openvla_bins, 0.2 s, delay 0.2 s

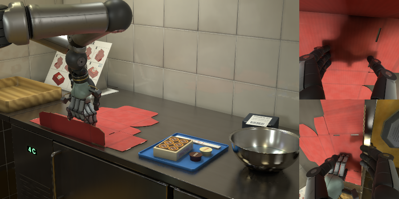R -230 48 1717, 12 82 55, -62 50 -61, 56, tips 0 -37 145, 23 36 147, 0 36 147, -23 36 146. L -288 95 1870, 0 96 27, -77 -17 61, 95, tips 0 57 145, 23 -55 147, 0 -56 147, -23 -56 147. Base. Camera 632, 0 -96 -28

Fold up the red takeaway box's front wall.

127 137 93 120 123 141 110 128 128 128 128 128 129 128 128 128 128 128 128 128 128 128 128 128 128 192 128 128 128 128 128 128 128 128 128 128 128 128 128 128 128
